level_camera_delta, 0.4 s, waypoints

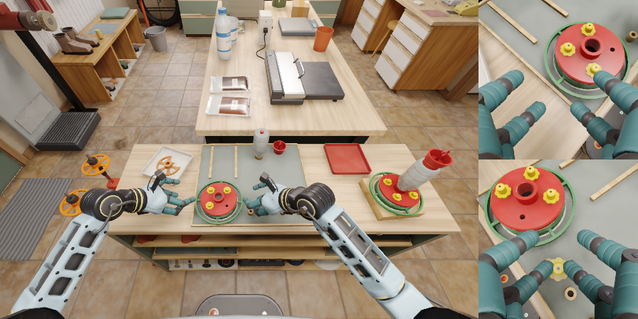R 49 588 296, -54 74 41, 60 0 80, 36, tips 19 -26 131, 19 26 131, -19 12 132, -19 -13 132. L -179 573 298, 52 71 47, 68 -2 -73, 66, tips 19 42 131, 19 -41 131, -19 -21 131, -19 21 131. Base. Head 0 53. Camera 685, 0 80 61, 100 0 0

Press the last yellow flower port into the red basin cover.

R408497502501488500501t500500500i500500500m500487495r500513495 L492499500500500500501t500500500i500500500m500500500r500500500 B500500500
